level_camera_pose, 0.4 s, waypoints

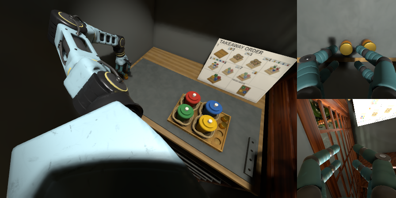R 517 296 42, 71 15 69, -66 -21 72, 25, tips 18 -21 131, 19 21 131, -19 20 131, -19 -21 131. L -182 538 616, 0 100 0, -57 0 -82, 33, tips 19 25 131, 19 -25 131, -19 -25 131, -19 25 131. Base. Head 59 56. Camera 1476, 0 83 56, 100 0 0
R629574260571515569434479572025t500500500i500500500m500500500r500500500 L455635404500600500443500418033t500500500i500500500m500500500r500500500 B500500500 E500500

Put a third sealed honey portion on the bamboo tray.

R629574261571515569434479572025i500501500m500500501r500499500 L455645404499600500442500418033t500501500i500500501m500499501
